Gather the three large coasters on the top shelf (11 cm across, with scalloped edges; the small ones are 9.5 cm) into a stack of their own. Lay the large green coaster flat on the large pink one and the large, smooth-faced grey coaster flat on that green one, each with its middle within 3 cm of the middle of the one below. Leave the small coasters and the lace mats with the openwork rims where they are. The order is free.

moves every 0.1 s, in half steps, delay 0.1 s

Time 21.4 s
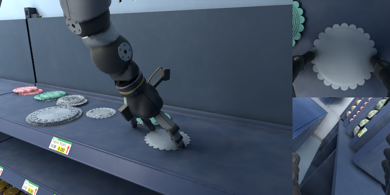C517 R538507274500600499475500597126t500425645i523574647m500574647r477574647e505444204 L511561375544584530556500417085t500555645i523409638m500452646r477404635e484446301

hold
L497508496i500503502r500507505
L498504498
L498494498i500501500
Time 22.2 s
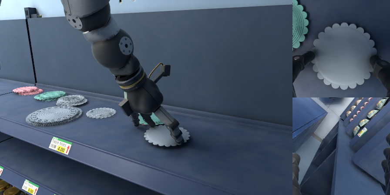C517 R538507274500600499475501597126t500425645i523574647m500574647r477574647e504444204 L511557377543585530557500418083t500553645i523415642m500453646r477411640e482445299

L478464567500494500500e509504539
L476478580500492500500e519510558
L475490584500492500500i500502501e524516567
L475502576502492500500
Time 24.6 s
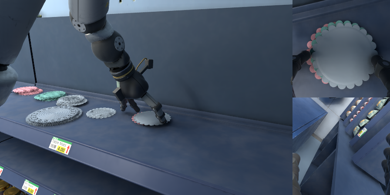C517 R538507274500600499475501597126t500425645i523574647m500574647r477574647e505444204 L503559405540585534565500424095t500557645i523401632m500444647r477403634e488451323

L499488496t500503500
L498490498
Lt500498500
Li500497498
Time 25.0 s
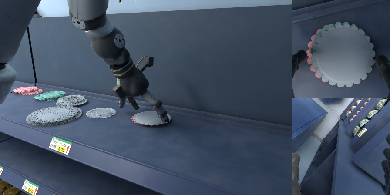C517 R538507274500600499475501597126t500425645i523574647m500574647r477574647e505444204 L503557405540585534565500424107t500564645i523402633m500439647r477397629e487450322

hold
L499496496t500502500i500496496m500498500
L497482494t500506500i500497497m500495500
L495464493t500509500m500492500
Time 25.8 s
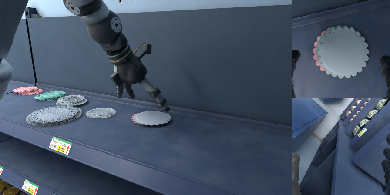C517 R538507274500600499475501597126t500425645i523574647m500574647r477574647e505444204 L501547404540585535565500424126t500572645i523398629m500428647r477397629e484447315

L473420474e502496455
L473426474e501498461
L476442478e503500473
L480456481e507504482
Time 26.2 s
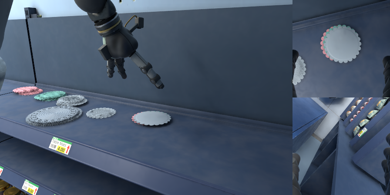C517 R538507274500600499475501597126t500425645i523574647m500574647r477574647e505444204 L496530399540585535565501424126t500576645i523398629m500426647r477397629e484446304

L488476488e509504494
hold
hold
hold
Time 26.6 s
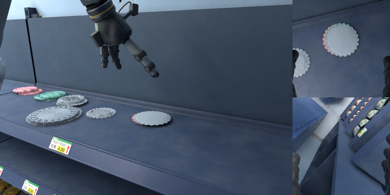C517 R538507274500600499475501597126t500425645i523574647m500574647r477574647e505444204 L493525397540585535565501424126t500576645i523398629m500426647r477397629e485446302

hold
L497496496
hold
hold
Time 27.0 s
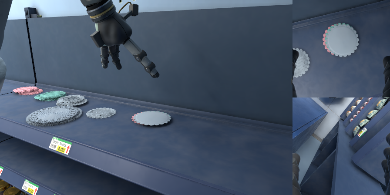C517 R538507274500600499475501597126t500425645i523574647m500574647r477574647e505444204 L493525397540585534565500424126t500576645i523398629m500426647r477397629e485446302

hold
hold
hold
hold
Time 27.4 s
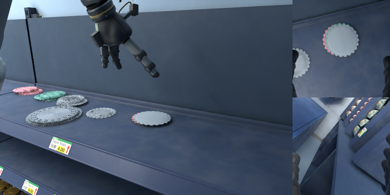C517 R538507274500600499475501597126t500425645i523574647m500574647r477574647e505444204 L494525397540585534565500424126t500576645i523398629m500426647r477397629e484446302

hold
hold
hold
hold
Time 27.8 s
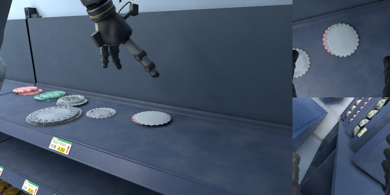C517 R538507274500600499475501597126t500425645i523574647m500574647r477574647e505444204 L493525397540585534565500424126t500576645i523398629m500426647r477397629e484446302

done
